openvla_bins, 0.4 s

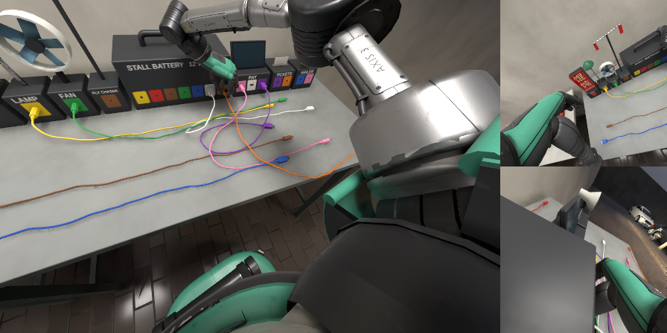R -88 -263 575, -10 46 88, 97 -14 18, 6, tips 13 35 124, 24 56 126, 5 56 125, -10 43 56, -22 41 51. L -388 -90 -55, -12 56 82, 55 72 -41, 96, tips 15 12 123, 21 -106 124, 4 -106 125, -13 -107 122, -28 -104 102. Base. Head -34 46. Camera 390, 12 -56 -82

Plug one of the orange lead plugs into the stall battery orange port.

130 132 126 128 128 128 0 128 128 128 128 128 128 128 128 128 128 128 128 128 128 128 128 128 128 128 128 128 255 128 128 128 128 128 128 128 128 128 128 128 128 128 128 128 128 128 128 128 128
